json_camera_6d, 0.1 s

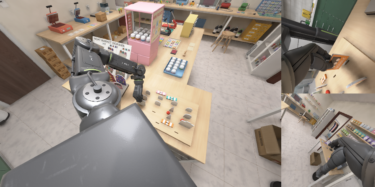R 550 203 51, 32 38 87, 77 -63 -1, 81, tips 13 -10 103, 18 89 104, 3 90 105, -11 90 102, -24 88 86. L -2 45 657, 38 70 60, 47 -71 52, 1, tips 13 -31 105, 20 -44 106, 5 -44 106, -8 -34 51, -18 -33 47. Base. Head 57 54. Camera 1474, 0 -59 -80
{"right": {"position": [0.550, 0.203, 0.051], "rotation": [-0.543, -0.675, 0.499, 0.775, -0.632, -0.013], "gripper": 0.081, "thumb": [0.013, -0.010, 0.103], "index": [0.018, 0.089, 0.104], "middle": [0.003, 0.090, 0.105], "ring": [-0.011, 0.090, 0.102], "little": [-0.024, 0.088, 0.086]}, "left": {"position": [-0.002, 0.045, 0.657], "rotation": [-0.792, -0.085, 0.604, 0.474, -0.709, 0.522], "gripper": 0.001, "thumb": [0.013, -0.031, 0.105], "index": [0.020, -0.044, 0.106], "middle": [0.005, -0.044, 0.106], "ring": [-0.008, -0.034, 0.051], "little": [-0.018, -0.033, 0.047]}, "base": [0.000, 0.000, 0.000], "head": [0.994, 0.935]}

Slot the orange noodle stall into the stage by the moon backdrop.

{"right": {"position": [0.550, 0.203, 0.051], "rotation": [-0.543, -0.676, 0.499, 0.775, -0.632, -0.013], "gripper": 0.081, "thumb": [0.013, -0.010, 0.103], "index": [0.018, 0.089, 0.104], "middle": [0.003, 0.090, 0.105], "ring": [-0.011, 0.090, 0.102], "little": [-0.024, 0.088, 0.086]}, "left": {"position": [-0.001, 0.037, 0.647], "rotation": [-0.792, -0.084, 0.605, 0.475, -0.708, 0.523], "gripper": 0.000, "thumb": [0.014, -0.037, 0.103], "index": [0.020, -0.041, 0.105], "middle": [0.005, -0.041, 0.104], "ring": [-0.009, -0.035, 0.049], "little": [-0.018, -0.034, 0.046]}, "base": [0.000, 0.000, 0.000], "head": [0.991, 0.935]}
